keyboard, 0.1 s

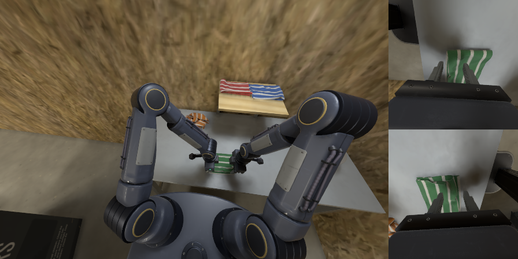R 217 718 285, -12 99 5, -7 5 -100, 49. L 92 719 295, 13 99 4, 8 -5 100, 48. Base. Head 8 52. Camera 791, 0 79 61, 100 0 0

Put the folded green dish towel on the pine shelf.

R> f2 L> f2
